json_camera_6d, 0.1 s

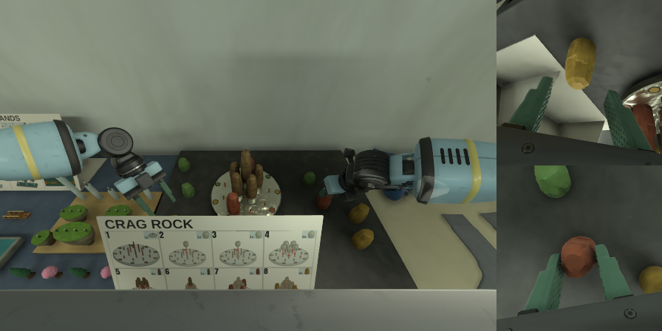R 271 93 594, -4 40 92, 99 -7 8, 35. L -255 118 523, 38 83 40, 63 -55 55, 56. Base. Head 0 46. Camera 567, 0 -70 -72
{"right": {"position": [0.271, 0.093, 0.594], "rotation": [-0.097, -0.915, 0.391, 0.994, -0.072, 0.077], "gripper": 0.035}, "left": {"position": [-0.255, 0.118, 0.523], "rotation": [-0.678, -0.043, 0.734, 0.629, -0.549, 0.550], "gripper": 0.056}, "base": [0.000, 0.000, 0.000], "head": [-0.001, 0.801]}

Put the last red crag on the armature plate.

{"right": {"position": [0.268, 0.084, 0.584], "rotation": [-0.105, -0.914, 0.391, 0.994, -0.079, 0.082], "gripper": 0.000}, "left": {"position": [-0.255, 0.118, 0.523], "rotation": [-0.678, -0.043, 0.734, 0.630, -0.549, 0.550], "gripper": 0.056}, "base": [0.000, 0.000, 0.000], "head": [0.000, 0.801]}
